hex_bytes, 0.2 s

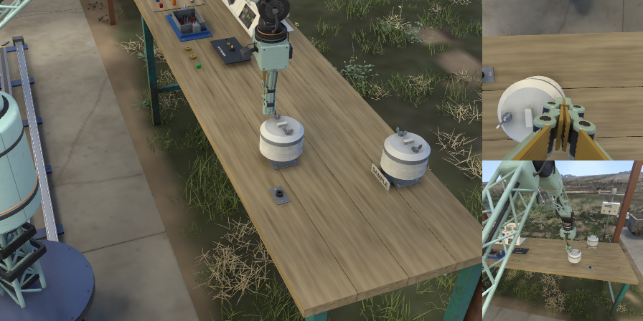R 89 1043 1525, 1 100 0, -18 0 98, 0. Base. Camera 1201, 0 63 77, 100 -1 0

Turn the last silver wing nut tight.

66C8357FE7F580A71DFFA800800800
